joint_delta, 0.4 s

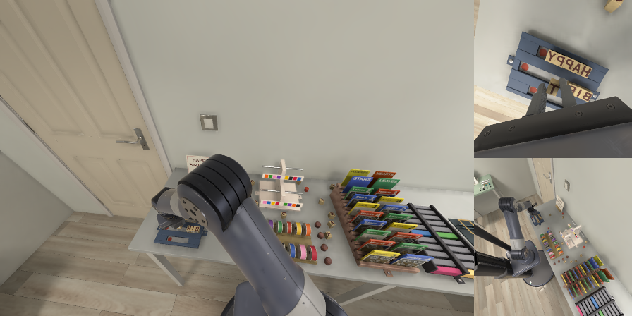R joints -60 47 82 -6 42 26, 335 447 66, 14 10 -99, 62 -78 1, 26. Torso joints 495. Base. Camera 25 164 729, 76 7 -65, 10 -100 0

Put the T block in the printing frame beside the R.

R502500500501499496474
